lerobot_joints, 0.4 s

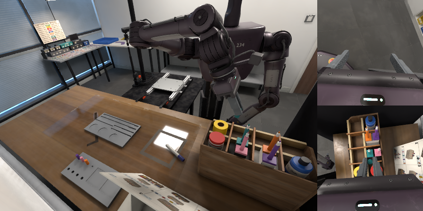R joints 124 43 -100 101 -67 28 -85, 525 -81 1267, 21 43 -88, 90 -44 0, 13. L joints 19 8 -124 50 -68 -44 125, 17 271 614, -20 66 -72, 71 61 36, 110. Torso joints 834. Base. Camera 906 -270 1576, -79 -13 -60, -9 99 -10
{"right_j1.pos": 123.5, "right_j2.pos": 42.8, "right_j3.pos": -100.4, "right_j4.pos": 100.8, "right_j5.pos": -66.7, "right_j6.pos": 27.6, "right_j7.pos": -85.5, "right_grip.pos": 12, "left_j1.pos": 18.8, "left_j2.pos": 8.2, "left_j3.pos": -123.8, "left_j4.pos": 50.2, "left_j5.pos": -67.9, "left_j6.pos": -44.0, "left_j7.pos": 124.8, "left_grip.pos": 100, "t1.pos": 833.6, "forward.pos": 0.0, "left.pos": 0.0, "turn_left.pos": 0.0}

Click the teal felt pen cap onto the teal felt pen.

{"right_j1.pos": 122.0, "right_j2.pos": 42.3, "right_j3.pos": -100.1, "right_j4.pos": 100.9, "right_j5.pos": -64.5, "right_j6.pos": 26.9, "right_j7.pos": -86.2, "right_grip.pos": 0, "left_j1.pos": 18.9, "left_j2.pos": 8.3, "left_j3.pos": -123.8, "left_j4.pos": 50.2, "left_j5.pos": -67.9, "left_j6.pos": -44.0, "left_j7.pos": 124.8, "left_grip.pos": 100, "t1.pos": 833.6, "forward.pos": 0.1, "left.pos": -0.1, "turn_left.pos": 0.0}
